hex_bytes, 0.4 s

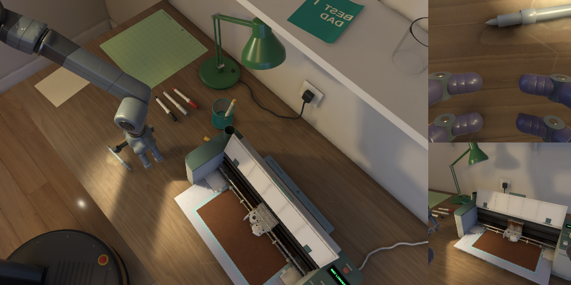R -72 717 -92, 44 23 87, 89 -3 -45, 151, tips 22 -87 176, 22 87 176, -22 87 176, -22 -87 176. L -215 1091 490, 0 100 0, -59 0 81, 32, tips 22 26 156, 22 -26 156, -22 -26 156, -22 26 156. Camera 1122, 3 90 44, 100 -3 0

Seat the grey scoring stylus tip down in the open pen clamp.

8008017FE7FF800800000800800800800800800800800800800800800858846801800800954C8F800800800800800800800800800800800800
